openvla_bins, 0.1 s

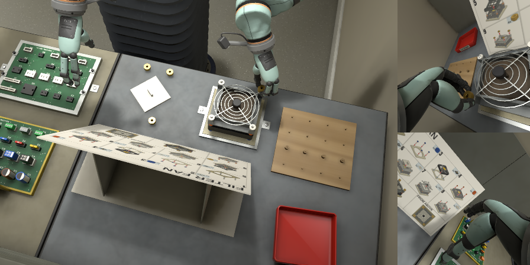R -250 -150 814, 0 39 92, -25 89 -38, 81, tips 13 -10 103, 18 89 104, 3 90 105. L 160 -113 956, -1 39 92, -55 -77 32, 13, tips 13 -26 104, 20 -51 105, 5 -52 105. Base. Camera 933, 0 -39 -92

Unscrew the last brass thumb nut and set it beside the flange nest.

128 128 128 128 128 128 255 128 128 128 128 128 128 128 128 128 128 128 128 127 122 113 0 127 133 130 129 126 129 128 125 130 128 128 128
